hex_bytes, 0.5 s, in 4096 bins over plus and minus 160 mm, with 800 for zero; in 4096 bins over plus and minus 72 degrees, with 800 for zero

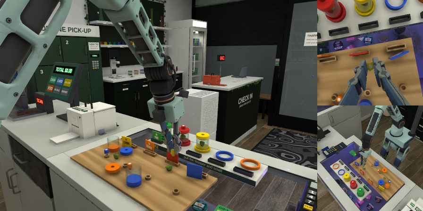R 47 320 677, 17 96 22, 80 0 -60, 16. Base. Camera 420, 0 25 97, 100 1 0

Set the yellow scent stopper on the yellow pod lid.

DEC8B982C800800800F13800800800
